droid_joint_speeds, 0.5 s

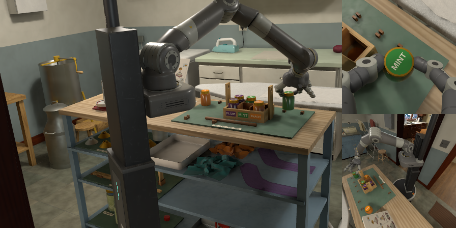R joints -21 63 -42 87 70 87 -65, 746 110 132, 27 65 -71, 93 -36 2, 40, tips 0 -33 175, 30 106 171, 0 30 177, -30 107 170. Torso joints 880. Base. Camera -437 -1302 645, 35 88 -31, 92 -40 -8

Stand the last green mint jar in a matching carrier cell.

[-0.01, -0.02, -0.01, 0.01, -0.02, 0.00, 0.01, 0.84, 0.000, -0.006, 0.002, 0.000, -0.018, 0.009, 0.000, 0.009, 0.003, 0.000, -0.012, 0.006, 0.000, 0.000, 0.000, 0.000]
